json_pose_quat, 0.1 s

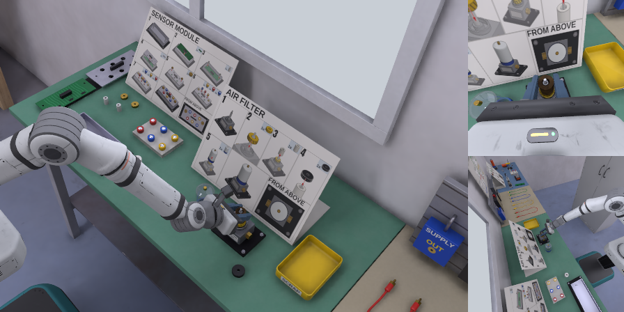R 651 -435 104, 81 -9 -59, -11 -99 0, 29. Camera 16 -963 1266, 49 45 -75, 71 -70 5
{"arm": {"position": [0.651, -0.435, 0.104], "rotation": [0.026, 0.889, -0.050, 0.455], "gripper": 0.029}}

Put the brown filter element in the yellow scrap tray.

{"arm": {"position": [0.651, -0.435, 0.106], "rotation": [0.027, 0.889, -0.049, 0.454], "gripper": 0.001}}
